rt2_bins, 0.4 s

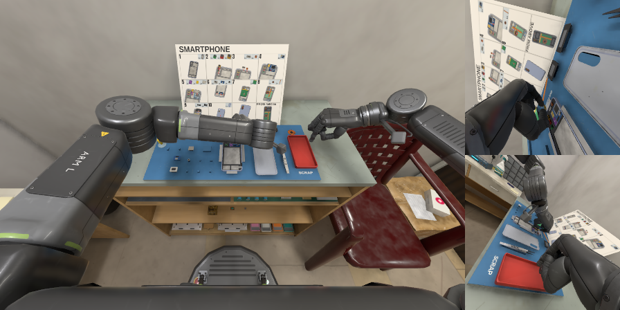R 465 -274 91, 9 33 -94, 25 91 34, 0, tips 21 45 80, 17 48 124, 6 44 75, -10 40 66, -23 39 60. L 531 -8 37, 22 54 -81, -97 22 -12, 0, tips 17 -35 106, 18 -56 108, 6 -44 67, -10 -42 60, -22 -40 55. Base. Head 0 50. Camera 90 -3 494, 61 0 -79, 0 -100 0

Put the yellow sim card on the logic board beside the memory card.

0 128 128 128 128 128 128 255 128 128 128 128 128 128 128 128 128 128 128 128 128 128 128 124 138 125 127 127 163 255 128 128 128 128 128 128 128 128 128 128 128 128 128 128 128 128 128 128 128 128
